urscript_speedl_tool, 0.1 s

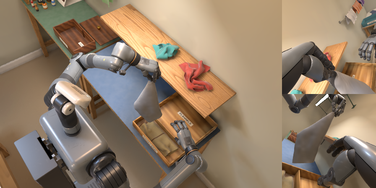R 241 1168 571, -22 71 67, -21 -71 67, 70, tips 17 4 124, 27 89 125, 6 90 125, -16 90 121. L 110 943 743, 31 95 -2, -94 31 11, 0, tips 13 -37 124, 24 -50 125, 6 -51 125, -13 -47 121. Base. Camera 2259, 4 82 57, 100 -5 0

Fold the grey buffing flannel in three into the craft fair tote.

speedl(in_tool([0.000, 0.000, 0.000, 0.00, 0.00, 0.00]), a=5) # right
rq_move(70) # right
set_thumb([0.000, 0.000, 0.000]) # right
set_index([0.000, 0.000, 0.000]) # right
set_middle([0.000, 0.000, 0.000]) # right
set_ring([0.000, 0.000, 0.000]) # right
speedl(in_tool([-0.009, -0.005, 0.012, 0.04, -0.33, -0.06]), a=5) # left
rq_move(255) # left
set_thumb([0.000, 0.000, 0.000]) # left
set_index([0.000, 0.000, 0.000]) # left
set_middle([0.000, 0.000, 0.000]) # left
set_ring([0.000, 0.000, 0.000]) # left
set_base([0.000, 0.000, 0.00])
